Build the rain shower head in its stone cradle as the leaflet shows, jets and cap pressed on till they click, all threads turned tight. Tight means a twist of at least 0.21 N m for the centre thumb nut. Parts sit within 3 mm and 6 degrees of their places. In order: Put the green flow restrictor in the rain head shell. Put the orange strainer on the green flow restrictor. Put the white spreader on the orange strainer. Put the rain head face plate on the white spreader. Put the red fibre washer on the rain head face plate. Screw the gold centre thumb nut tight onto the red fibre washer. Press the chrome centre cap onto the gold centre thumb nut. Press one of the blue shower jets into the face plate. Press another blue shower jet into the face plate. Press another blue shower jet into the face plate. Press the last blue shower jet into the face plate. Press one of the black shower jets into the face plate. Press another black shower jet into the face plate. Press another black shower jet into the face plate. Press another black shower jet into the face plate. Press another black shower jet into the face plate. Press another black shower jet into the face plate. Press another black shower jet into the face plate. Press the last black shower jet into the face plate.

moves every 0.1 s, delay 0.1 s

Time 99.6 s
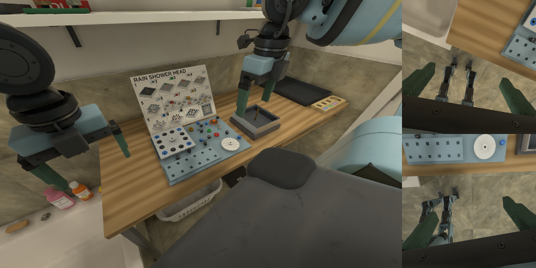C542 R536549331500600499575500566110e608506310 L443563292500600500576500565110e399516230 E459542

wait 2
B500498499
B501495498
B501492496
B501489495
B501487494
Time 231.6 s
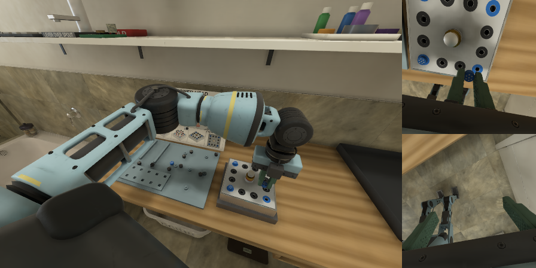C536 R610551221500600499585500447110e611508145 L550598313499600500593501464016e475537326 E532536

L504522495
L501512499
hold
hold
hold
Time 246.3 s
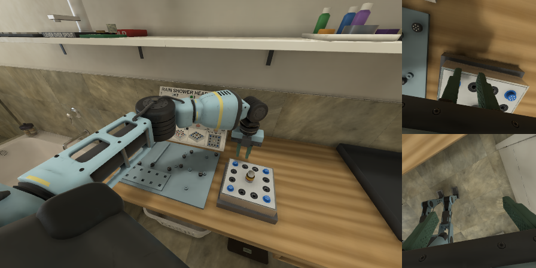C536 R610551221500600499585500447110e611508145 L540606356499600500595501469026e469544329 E532536

L463513530500499500500e476507508
L465513528e478506506
L469513525500499500500
L478515518
L486515511
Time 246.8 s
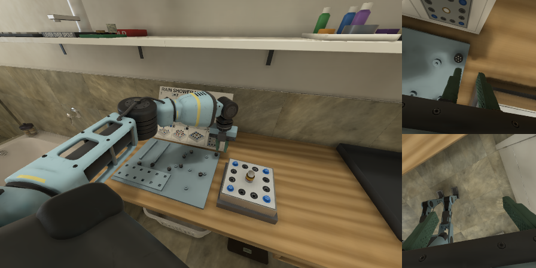C536 R610551221500600499585500447110e611508145 L520613373500600499596500471026e455548333 E532536

L494510505
hold
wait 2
L500500500
L500501500
L500506500
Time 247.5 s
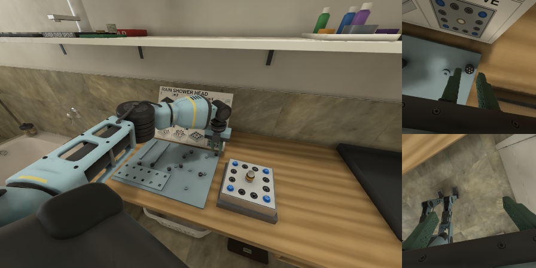C536 R610551221500600499585500447110e611508145 L517617374499600500596500471026e454549333 E532536

L501513501
L501515501
L501512500
L500507500
hold
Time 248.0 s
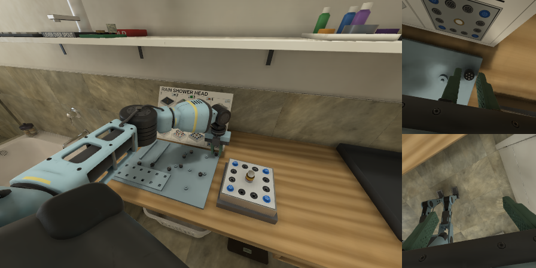C536 R610551221500600499585500447110e611508145 L518622375499600500596500471026e456552332 E532536

L500500500
L500500500500500500474
hold
hold
hold
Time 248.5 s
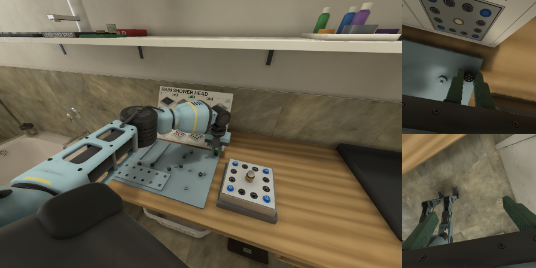C536 R610551221500600499585500447110e611508145 L518623375499600500596500471017e456553332 E532536

hold
hold
L500490500
L500480499
L502474494
L504474488e495483501
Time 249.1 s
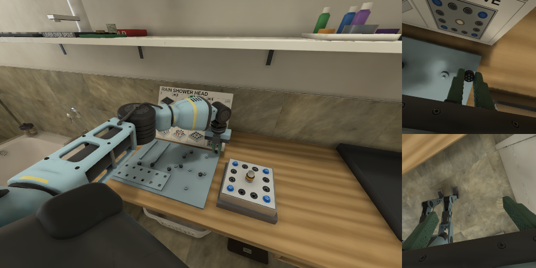C536 R610551221500600499585500447110e611508145 L518616374500600500596500471016e454549333 E532536

L509473478
L512475468500501500500
L514480461500502501500
L515483459
L516485458499502500500
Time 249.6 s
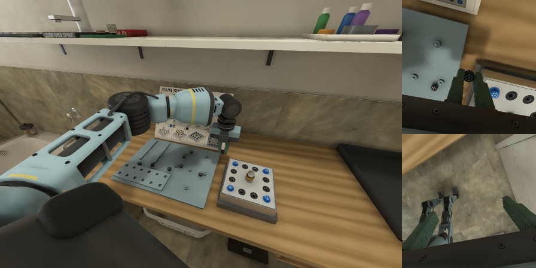C536 R610552221500600499585500447110e611508145 L524605359499600500595501469016e452543333 E532536

L516488459e505491499
L514497463e508494499
L511506469500501500500e508499499
L507513481
L503515492
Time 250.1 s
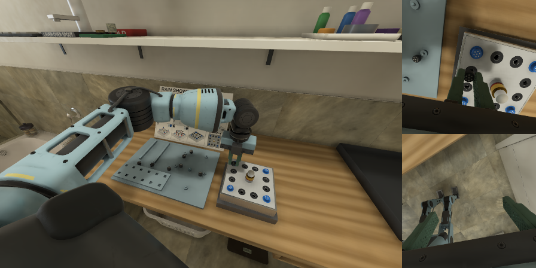C536 R610551221500600500585500447110e611508145 L531603339499600500594501467016e455540333 E532536

L501511497
hold
hold
hold
L500503501
L500506501
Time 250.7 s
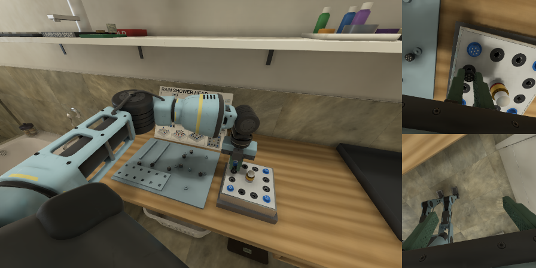C536 R610551221500600499585500447110e611508145 L531606338499600500594501467016e456541332 E532536

L500507500
L500507500
L499508500
L500510500
L500511500
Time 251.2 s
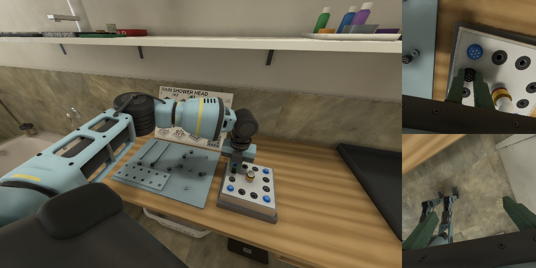C536 R610551221500600499585500447110e611508145 L531609339499600500594501467016e456543333 E532536

L500514500
hold
L499514500
hold
hold
L499506500
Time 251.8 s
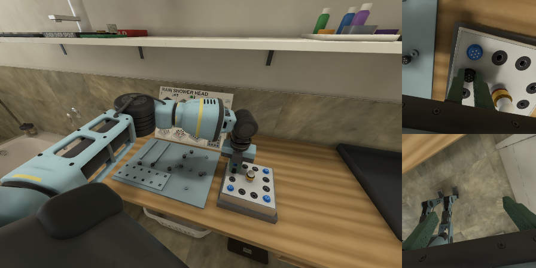C536 R610551221500600499585500447110e612508146 L532610339500600501594500467016e456544333 E532536

L499500500
L499498500
hold
hold
hold
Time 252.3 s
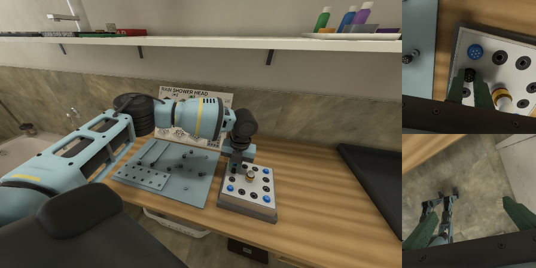C536 R610551221500600499585500447110e611508145 L531609338499600500594501467016e455543333 E532536

L500495500
L500490500
L500492500
hold
hold
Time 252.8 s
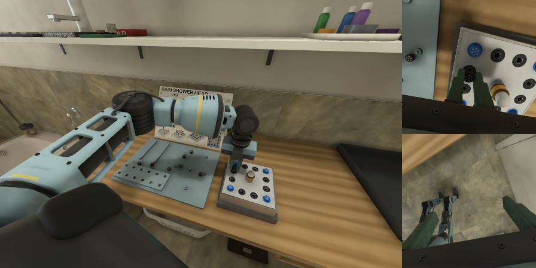C536 R610551221500600499585500447110e611508145 L531606338499600500594501467016e455542333 E532536

hold
L500500500
L500501499
L501503499
L501506499
L500508500e501500500
L500509500
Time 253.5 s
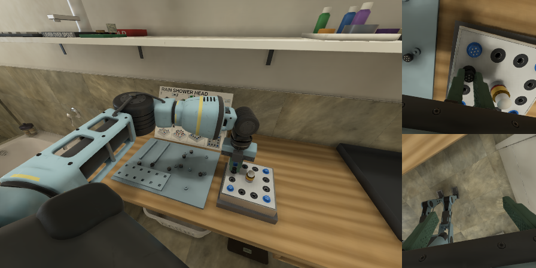C536 R610551221500600499585500447110e611508145 L531608338499600500594501467016e456542332 E532536

L500509500
L500510499
L500512499
L500513499
L500514499
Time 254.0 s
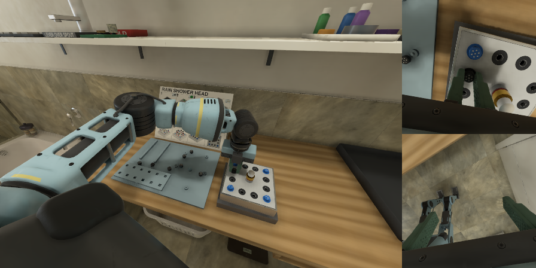C536 R610551221500600500585500447110e612508146 L532609339500600501595500467016e456543333 E532536

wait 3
L500507499
L500502499499500500510
L500501499
hold
hold
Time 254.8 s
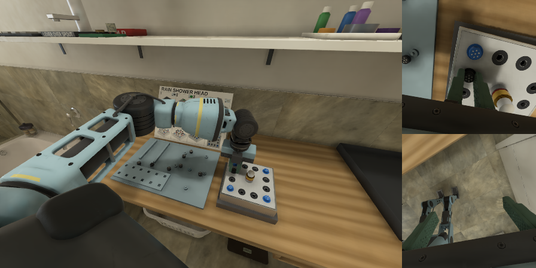C536 R610551221500600499585500447110e611508145 L531609338499600500595501467016e455543332 E532536

hold
hold
L500499500
L500493501
L500487501500500500473
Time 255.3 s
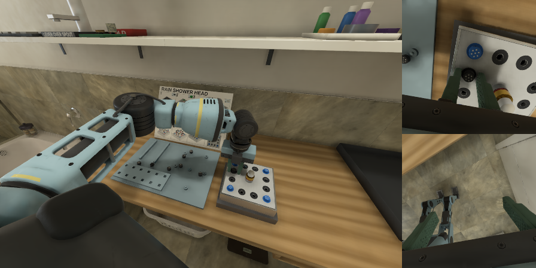C536 R610551221500600499585500447110e611508145 L531610338500600500594500467026e455543332 E532536

L500490501
hold
hold
hold
L500505500
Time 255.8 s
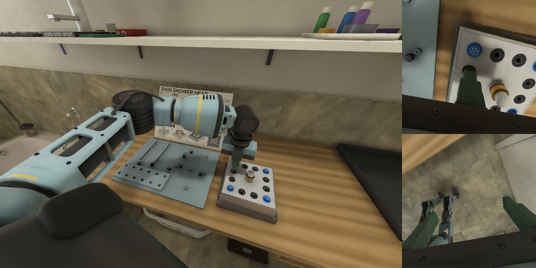C536 R610551221500600499585500447110e611508145 L531606338500600500594500467000e455542332 E532536

L500509500
L500511500
L500512500
L500516500
L500519500
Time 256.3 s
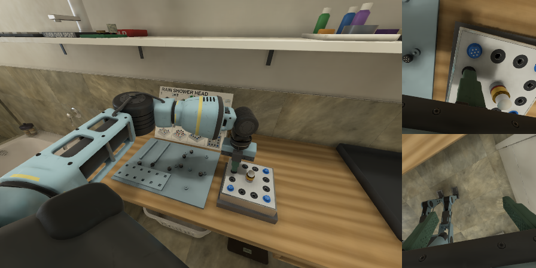C536 R610551221500600500585500447110e612508146 L532607339500600501595500467000e456543333 E532536

L500519500
L500519500
hold
hold
L500507500e501499500
L500497500499501501526
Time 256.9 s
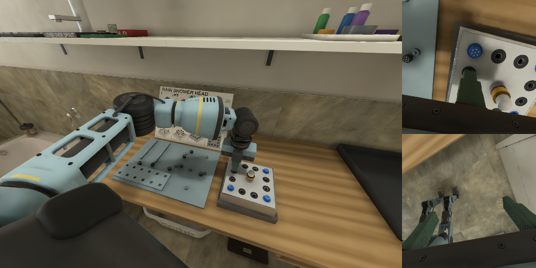C536 R610551221500600499585500447110e612508146 L532608339500600501595500467000e456543333 E532536

L500495500
hold
hold
hold
hold
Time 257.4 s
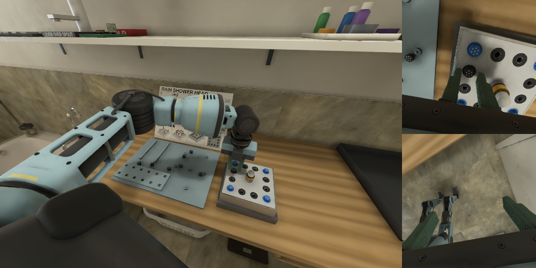C536 R610551221500600500585500447110e611508145 L531606338499600500594501467026e456541333 E532536

L500502500
L500506500
L500511500
L500509500
hold
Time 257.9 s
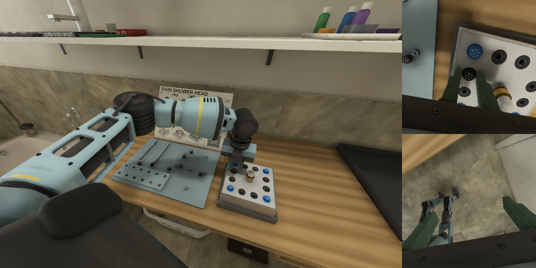C536 R610551221500600499585500447110e611508145 L531609338499600500594501467026e456542332 E532536

hold
L500500500500499500474
hold
L500500500500500500500
hold
hold
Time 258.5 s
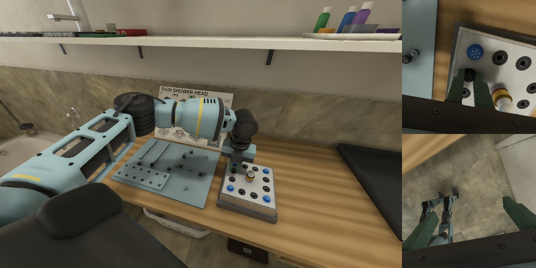C536 R610551221500600499585500447110e611508145 L531609338499600500594501467016e456543332 E532536

hold
L500499500
L500498500
hold
hold
L500498500500500500510
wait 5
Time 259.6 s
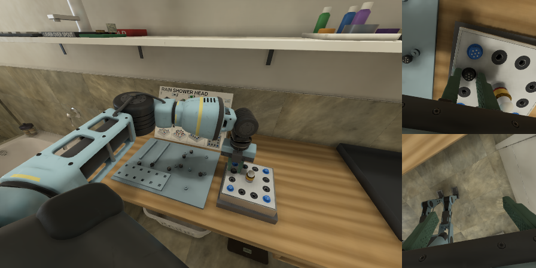C536 R610551221500600499585500447110e611508145 L531609338499600500594501467026e456543332 E532536

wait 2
L500493500
L498486501
L491482506
L481484511
L469492519e471495503
